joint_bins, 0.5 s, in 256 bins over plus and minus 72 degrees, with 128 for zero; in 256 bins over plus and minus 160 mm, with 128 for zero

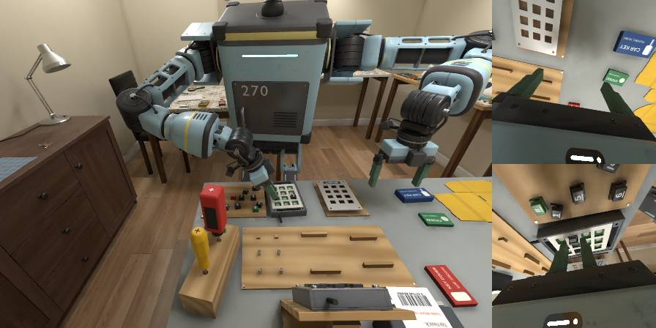R joints 89 23 -103 110 74 -49 -15, 334 40 45, -11 48 -87, -97 -23 0, 23. L joints 125 79 -124 128 82 -74 59, 345 370 127, 1 0 -100, -17 99 -1, 110. Torso joints 475. Base. Camera 901 62 510, -83 -16 -53, -17 98 -3

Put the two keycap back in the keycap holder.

126 127 127 126 126 129 128 54 128 128 128 128 128 128 128 255 128 128 128 128
